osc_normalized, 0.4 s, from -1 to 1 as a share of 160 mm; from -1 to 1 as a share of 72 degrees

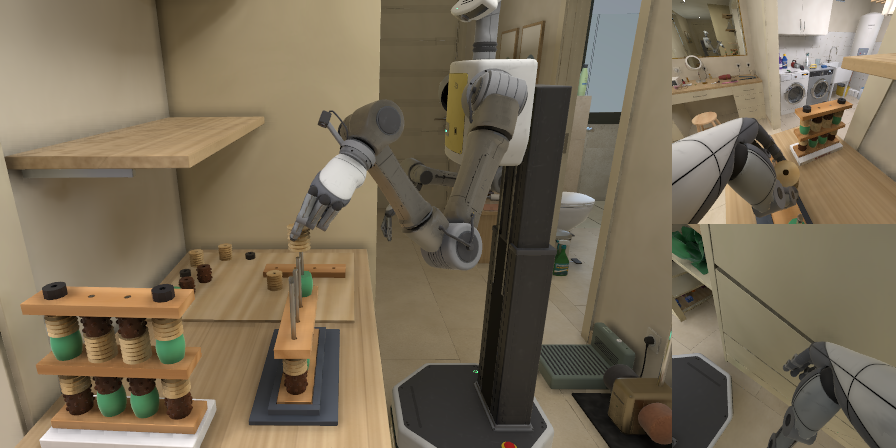R 222 -245 843, -38 0 -93, 93 2 -38, 104, tips 9 -10 133, 25 112 135, 7 113 135, -11 113 131. L 524 617 1149, 53 -12 -84, -15 -99 4, 19, tips 15 -27 134, 16 -76 135, 7 -49 68, -12 -46 60. Base. Camera 446 1361 1400, 2 -95 -31, -100 -2 -1

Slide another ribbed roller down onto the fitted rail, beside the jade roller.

[0.000, 0.000, 0.000, 0.000, 0.000, 0.000, -1.00, 0.000, 0.000, 0.000, 0.000, 0.000, 0.000, 0.000, 0.000, 0.000, 0.000, 0.000, 0.000, 0.010, 0.047, -0.036, 0.000, 0.000, 0.000, 0.94, 0.000, 0.000, 0.000, 0.000, 0.000, 0.000, 0.000, 0.000, 0.000, 0.000, 0.000, 0.000, 0.000, 0.000, 0.000]
